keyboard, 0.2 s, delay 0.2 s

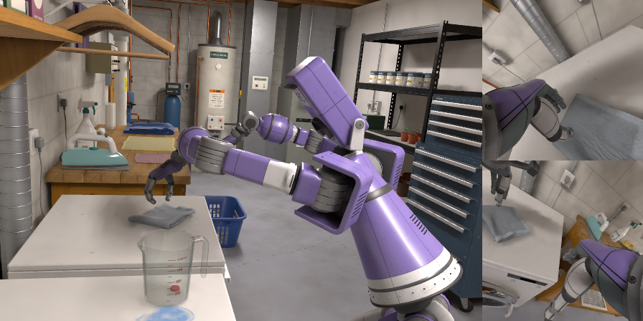R -57 386 1602, 0 100 0, -100 0 7, 96, tips 15 -12 123, 21 103 125, 3 107 125, -13 107 122. L -245 439 1315, 1 100 -2, 87 0 50, 40, tips 15 -19 125, 21 -75 125, 4 -74 125, -12 -75 122. Camera 529, 2 21 98, 100 -7 0

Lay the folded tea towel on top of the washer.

L> a5 f5 s7 q12 x1
